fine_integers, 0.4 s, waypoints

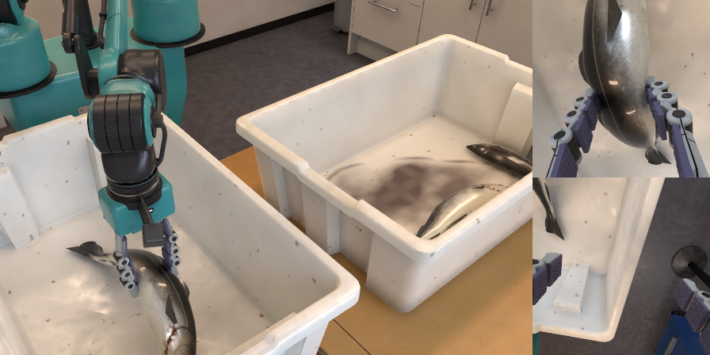R 420 -381 252, 0 0 -100, 0 -100 0, 116. L 593 -192 105, 0 0 -100, -3 -100 0, 48. Camera 1125 -401 700, -62 49 -61, 62 78 0
42014,-38113,25173,-31409,8,26,11600,59269,-19181,10515,31413,-447,-13,4805

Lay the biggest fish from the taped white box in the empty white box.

41964,-38110,25184,-31418,8,13,11600,59183,-19148,3632,31403,-421,9,4169
